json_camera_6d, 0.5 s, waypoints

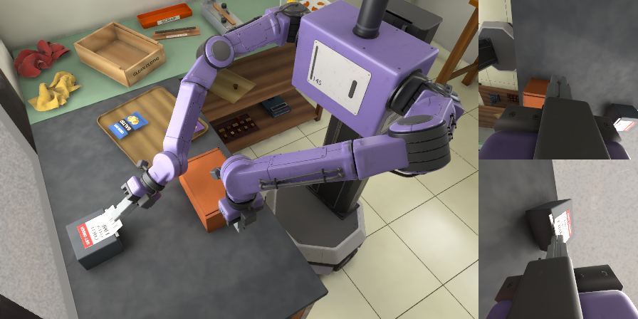R -337 155 951, -73 68 10, -42 -33 -84, 0. L 4 166 871, 0 62 78, -87 39 -31, 6. Base. Camera 934, 0 -62 -78
{"right": {"position": [-0.337, 0.155, 0.951], "rotation": [0.540, 0.655, -0.528, -0.424, -0.330, -0.843], "gripper": 0.000}, "left": {"position": [0.004, 0.166, 0.871], "rotation": [0.499, 0.677, -0.541, -0.867, 0.390, -0.311], "gripper": 0.006}, "base": [0.000, 0.000, 0.000]}

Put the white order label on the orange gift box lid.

{"right": {"position": [-0.303, 0.108, 0.922], "rotation": [0.540, 0.656, -0.526, -0.409, -0.342, -0.846], "gripper": 0.000}, "left": {"position": [0.004, 0.166, 0.871], "rotation": [0.499, 0.677, -0.541, -0.867, 0.390, -0.311], "gripper": 0.008}, "base": [0.000, 0.000, 0.000]}
